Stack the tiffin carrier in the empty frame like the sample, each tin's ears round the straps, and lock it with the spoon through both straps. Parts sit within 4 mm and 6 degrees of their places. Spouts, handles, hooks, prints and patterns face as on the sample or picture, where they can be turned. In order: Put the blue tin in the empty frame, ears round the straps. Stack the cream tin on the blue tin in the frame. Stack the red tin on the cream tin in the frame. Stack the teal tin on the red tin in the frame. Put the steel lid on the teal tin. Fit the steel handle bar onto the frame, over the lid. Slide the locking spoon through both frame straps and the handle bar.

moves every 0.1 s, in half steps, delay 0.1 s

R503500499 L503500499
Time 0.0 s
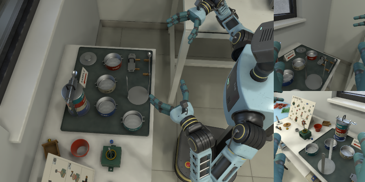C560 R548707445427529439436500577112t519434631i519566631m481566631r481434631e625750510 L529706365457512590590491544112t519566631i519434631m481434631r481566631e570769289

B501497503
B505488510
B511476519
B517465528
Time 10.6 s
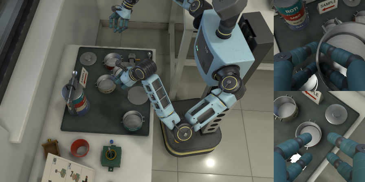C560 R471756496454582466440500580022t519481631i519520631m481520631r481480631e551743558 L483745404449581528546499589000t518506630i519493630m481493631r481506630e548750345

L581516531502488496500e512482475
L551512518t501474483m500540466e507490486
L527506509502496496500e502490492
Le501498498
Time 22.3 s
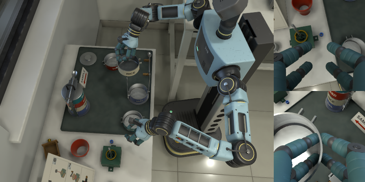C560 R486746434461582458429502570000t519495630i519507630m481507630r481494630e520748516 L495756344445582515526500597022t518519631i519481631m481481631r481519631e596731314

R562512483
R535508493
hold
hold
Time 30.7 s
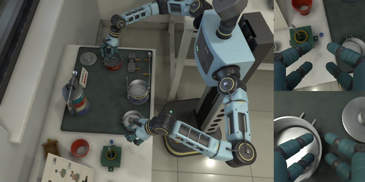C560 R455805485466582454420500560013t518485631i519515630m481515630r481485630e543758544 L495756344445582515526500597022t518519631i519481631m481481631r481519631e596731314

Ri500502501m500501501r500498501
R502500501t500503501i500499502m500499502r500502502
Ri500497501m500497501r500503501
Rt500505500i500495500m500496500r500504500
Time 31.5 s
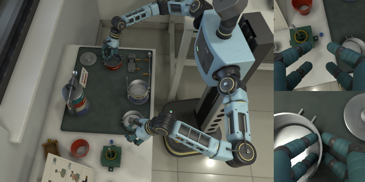C560 R455806485465582454420500560001t518492632i519509632m481510632r481491632e543759545 L495756344445582515526500597022t518519631i519481631m481481631r481519631e596731314

Rt500512494i500482491m500483491r500517491
Rt500522486i500467477m500468478r500531478
Rt500529479i500459465m500459466r500539466
Rt500523485i500466474m500466475r500533476
Rt501519489i500470479m500471481r500528481
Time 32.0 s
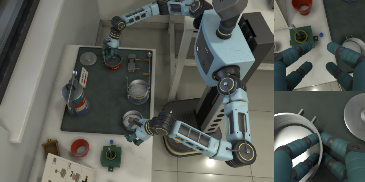C560 R455806485466582454420500560000t518494630i519507631m481507630r481494630e543759545 L495756344445582515526500597022t518519631i519481631m481481631r481519631e596731314

hold
R502490501
R503474499
R509448491e496492503
R520422477500502500500
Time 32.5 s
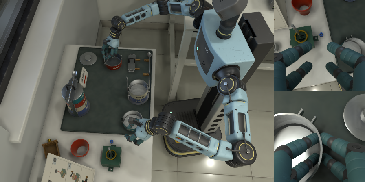C560 R455804485465582454420499560000t518494630i519507631m481508630r481494630e543758545 L495756344445582515526500597022t518519631i519481631m481481631r481519631e596731314

R531402460t500521488i500468477m500469479r500530479
R543392445499504497500t500523485i500465473m500466474r500533475
R550388435499506497500t500525483i500462469m500463470r500536471
R555386429t501526482i500461467m500461469r500537469
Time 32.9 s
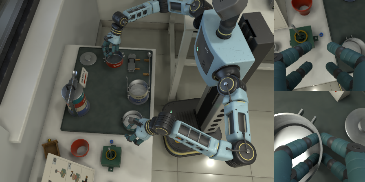C560 R460789479465582455421500561000t518494630i519507631m481507630r481494630e542755546 L495756344445582515526500597022t518519631i519481631m481481631r481519631e596731314

R557386425498506499500
R557388425496506498500i500461466
R557388425496506498500
R557388425498506499500
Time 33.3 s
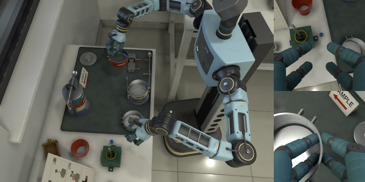C560 R467774468464582456423500563000t518494630i519506631m481507630r481494630e538752545 L495756344445582515526500597022t518519631i519481631m481481631r481519631e596731314

R559388424498506499500
R559390424498506499500
R562402419498506499500
R568420411498506499500
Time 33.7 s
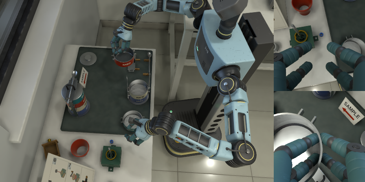C560 R476756456462582456425501566000t518494630i519506631m481507630r481494630e531748538 L495756344445582515526500597022t518519631i519481631m481481631r481519631e596731314

R574446403496506498500
R576474399496508498500e458494413
R569496409
R556508427498506499500
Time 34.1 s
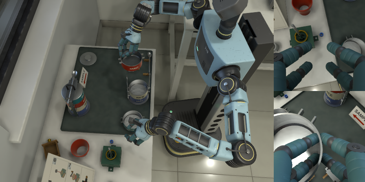C560 R488746439461582457428502570000t518494630i519506631m481507630r481494630e521745523 L495756344445582515526500597022t518519631i519481631m481481631r481519631e596731314

R539508452
R523506476
hold
hold
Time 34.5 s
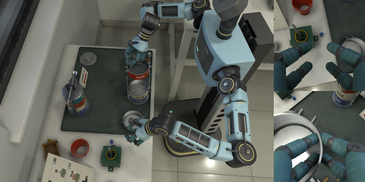C560 R494747431460582458430503571000t518494630i519506631m481507630r481494630e520745518 L495757344445582515526500597022t518519631i519481631m481481631r481519631e596731314

hold
hold
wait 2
R502498505
hold
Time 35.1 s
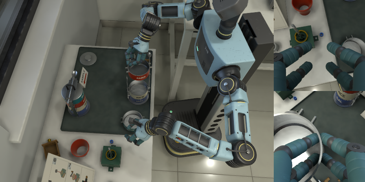C560 R494748431461581458430503571000t518494630i519506631m481507630r481494630e520745518 L495756344445582515526500597022t518519631i519481631m481481631r481519631e596731314

hold
hold
hold
R503512504502502501500
R502526501505506503500
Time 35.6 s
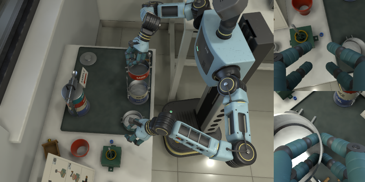C560 R494748431461581458430503571000t518494630i519506631m481507630r481494630e520745518 L495756344445582515526500597022t518519631i519481631m481481631r481519631e596731314

R502552501
R504574502504504502500
R503592504
R505600504
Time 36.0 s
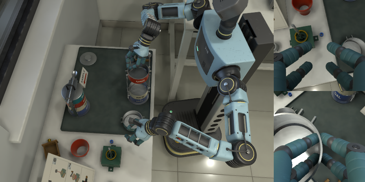C560 R494758431458582461432500573000t518494630i519506631m481507630r481494630e522749520 L495756344445582515526500597022t518519631i519481631m481481631r481519631e596731314

R503606504
R505606503
R504596502
R504582502500500500500
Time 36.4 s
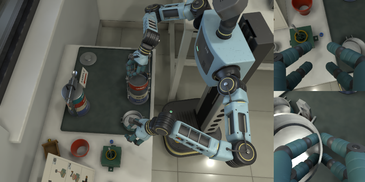C560 R494773431458582461432500573000t518494630i519506631m481507630r481494630e525755523 L495756344445582515526500597022t518519631i519481631m481481631r481519631e596731314

R503562504
R503544504
hold
Rt500521488i500466473m500467476r500532476
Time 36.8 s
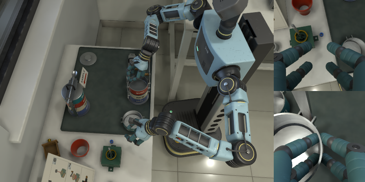C560 R494784431458582461432500573000t518494630i519506631m481507630r481494630e529759525 L495756344445582515526500597022t518519631i519481631m481481631r481519631e596731314

Rt500518490i500469478m500471481r500528481
R502500501t500515492i500474483m500476485r500523485
Rt500505498i500491496m500491496r500509496
Rt500499500i500501500m500501500r500499500
Rt500497500i500503500m500503500r500497500
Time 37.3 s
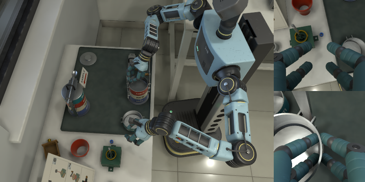C560 R494784431458582461432500573000t518493630i519508631m481509630r481493631e529759525 L495756344445582515526500597022t518519631i519481631m481481631r481519631e596731314

Rt500496500i500505500m500504500r500495500
Rt501491500i500509500m500509500r500491500
Rr500490500
Ri500505500m500505500r500489500
hold
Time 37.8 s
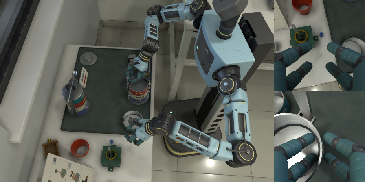C560 R494784431458582461432500573016t519484631i519516631m481517631r481485630e529759525 L495756344445582515526500597022t518519631i519481631m481481631r481519631e596731314

Rr500494501
hold
Rr500498501
Rr500500501
hold
Rr500501501
Rr500502500
R501500503r500502500
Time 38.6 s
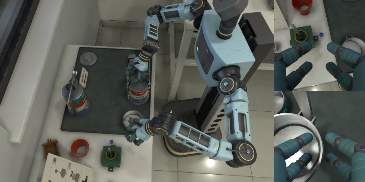C560 R494784431458582461432500573018t519483631i519517631m481517631r481480631e529759525 L495756344445582515526500597022t518519631i519481631m481481631r481519631e596731314

R501492503t500492500i500508500m500508500r500493500 L501504507
R501476503r500492500 L500512518
R501448503r500493500 L498530537500502500500
R503418504r500498500e479476483 L494548557499504502500
R502392505r500501500 L493566572499508502500
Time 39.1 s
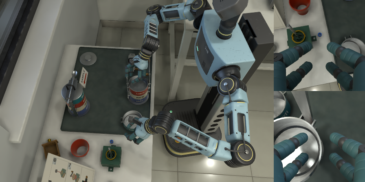C560 R494778431458582461432500573033t519475631i519524631m481525631r481473631e527757524 L494760348445582515526500596022t518519631i519481631m481481631r481519631e594733314

R500374509i500501500 L492580585500508500500
R492378525 L490588589500508500500
R483398552500502500500 L492594590500508500500
R472430584500504500500 L493596577
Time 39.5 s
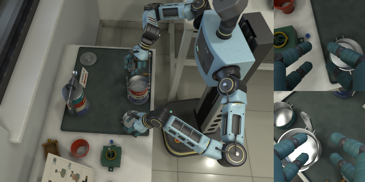C560 R493761433458582461432500573034t519475631i519525631m481525631r481474631e523751522 L492772360446582517530500595022t518519631i519481631m481481631r481519631e591739316

R464462609500506500500 L497598556
R458486626500506500500 L499590533502504501500
R455498632500508500500 L501574516
R454504634500508500500e568492593 L502552505
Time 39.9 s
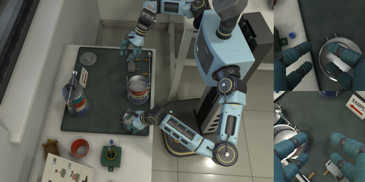C560 R486755452457582462434500575034t519475631i519525631m481525631r481474631e529747537 L491789368446582519533500594022t518519631i519481631m481481631r481519631e587747319

R454504634502508501500
R454506635502508501500
R454504635
R455504632500506500500
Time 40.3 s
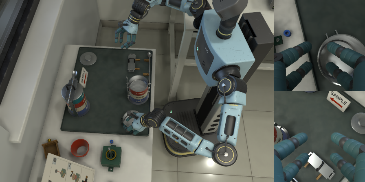C560 R480755471456582464437500578034t519475631i519525631m481525631r481474631e538745548 L491793368446582520533499594022t518519631i519481631m481481631r481519631e587748319

R457504628500506500500
R463502611502506501500
R472502589502506501500
R483500558
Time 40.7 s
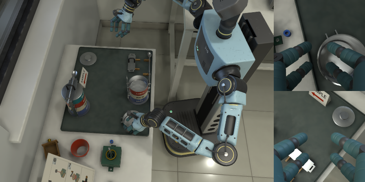C560 R473756491455582465439501579034t519475631i519525631m481525631r481474631e549740557 L491793369446582519533500594022t518519631i519481631m481481631r481519631e587748319

R491500531
hold
hold
hold
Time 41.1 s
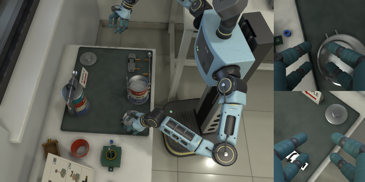C560 R471756496454582466440500580034t519475631i519525631m481525631r481474631e552738560 L491793369446582519533500594022t518519631i519481631m481481631r481519631e587748319

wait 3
R504498497
hold
hold
L503498499
hold
hold
L503514499
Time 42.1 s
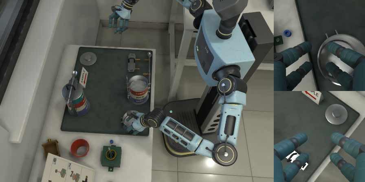C560 R471756496454582466440500580034t519475631i519525631m481525631r481474631e552738560 L491793369446582519533500594022t518519631i519481631m481481631r481519631e587748319

L503532499
L503554499
L503566499t500497500i500503500m500503500r500497500
L503564499t500495498i500509497m500510496r500491497
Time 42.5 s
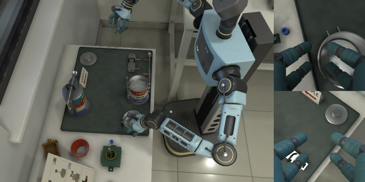C560 R471756496454582466440500580034t519475631i519525631m481525631r481474631e552738560 L491799368446582520533499594021t518518631i519481631m481481631r481518631e588750320

L503552499497500501500t500498500i500502500m500503500r500498500
L503532499t500494498i500511496m500512496r500489496
Lt500501502i500498502m500497502r500502502
Lt500496499i500508498m500508498r500492498
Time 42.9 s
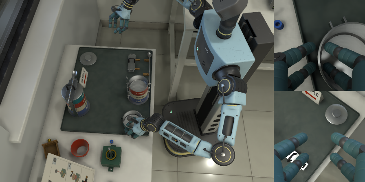C560 R471756496454582466440500580034t519475631i519525631m481525631r481474631e552738560 L491806368446582519533500594009t518514629i519488629m481489629r481511629e588753320

Lt500499502i500500502m500501502r500500502
Lt500497500i500502501r500498501
Lt500498501i500501502m500501502r500504502
Lt500496500i500503501m500503501
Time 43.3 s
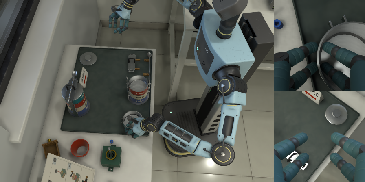C560 R471756496454582466440500580034t519475631i519525631m481525631r481474631e552738560 L491806368446582519533501594006t518512631i519490630m481491631r481510630e588753321

Lt500496500i500504500m500505500
Lt500496501i500505500
Lt500495498i500509496m500509496r500491497
Lt500484491i500525485m500525484r500474486
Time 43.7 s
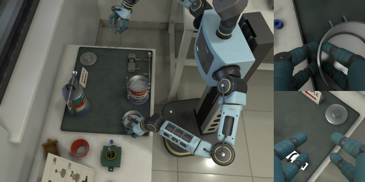C560 R471756496454582466440500580034t519475631i519525631m481525631r481474631e552738560 L491806368446582519533501594001t518509632i519492632m481493632r481512631e588753321

Lt500475483i500535472m500536472r500463474
Lt501481488i500529479m500529479r500472482
Li500529480
Lt501482490
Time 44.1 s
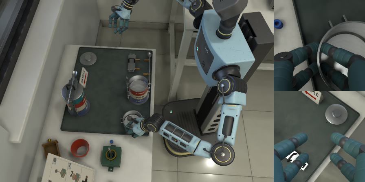C560 R471756496454582466440500580034t519475631i519525631m481525631r481474631e552738560 L491806368446582519533501594000t518508629i519494630m481495630r481508630e588753321

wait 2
L502482501
L503462504
L504430511502498501500
L506402519
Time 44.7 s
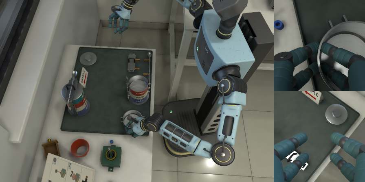C560 R471756496454582466440500580034t519475631i519525631m481525631r481474631e552738560 L491804368446582519533501594000t518508630i519494630m481495630r481508630e588752320

L508380529t500479488i500532477m500532477r500469479
L510370534500496500500t500477485i500535472m500535472r500466474
L510364538t500475483i500537468m500537468r500463471
L511362541501496498500
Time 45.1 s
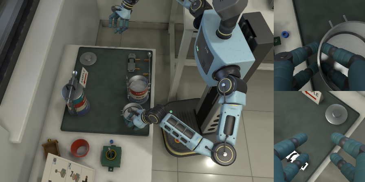C560 R471756496454582466440500580034t519475631i519525631m481525631r481474631e552738560 L492788372445582518532500595000t518507629i519495630m481495630r481508630e586748319

L513362546503496499500t501475484
L514366554503496499500i500537468m500537468
L515368561503496499500
L517374566503496499500
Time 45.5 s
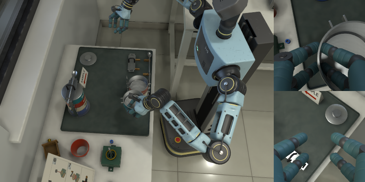C560 R471756496454582466440500580034t519475631i519525631m481525631r481474631e552738560 L494766379445582517529499596000t518507629i519495630m481495630r481508630e578746321

L519392579502494501500
L522416591502492501500
L526452606503492499500
L528484612503490499500
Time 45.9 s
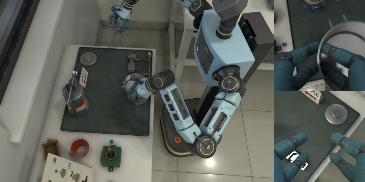C560 R471756496454582466440500580034t519475631i519525631m481525631r481474631e552738560 L496748391445582516526499596000t518507629i519495630m481495630r481508630e563743328

L523504598e436486553
L519510574502494501500e458480535
L512508544e479480516
hold
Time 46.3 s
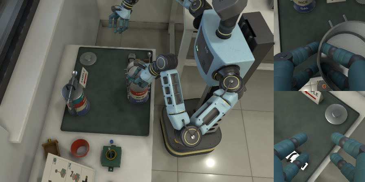C560 R471756496454582466440500580034t519475631i519525631m481525631r481474631e552738559 L500747407444582514522498598000t518507629i519495630m481495630r481508630e551741337

hold
hold
hold
L503510499497500496500
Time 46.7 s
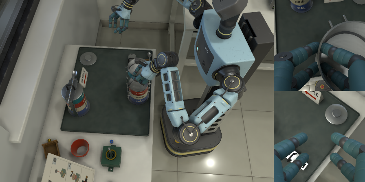C560 R471756496454582466440500580034t519475631i519525631m481525631r481474631e552738560 L500748410444582514521498598000t518507629i519495630m481495630r481508630e550739338

L503524499493498496500
L503546499
L503568499
L503586499498500499500
